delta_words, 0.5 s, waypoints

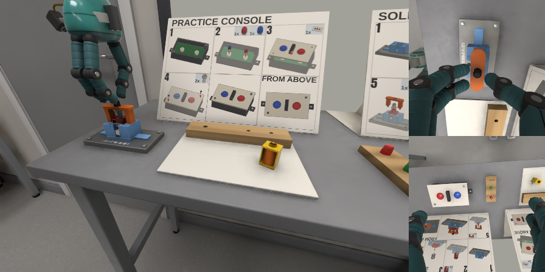R 370 -197 122, 0 100 0, -97 0 24, 126, tips 0 -75 146, 12 74 147, -12 74 147. L -177 71 312, 0 100 -1, 23 1 97, 18, tips 0 19 145, 12 -17 146, -12 -17 146. Base. Head 14 28. Camera 179, 0 47 88, 100 0 0

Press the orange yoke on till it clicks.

R right 0 L left 10 up 81 near 37 tipaway 0 open 41t500521500i500479500m500479500 B500500500
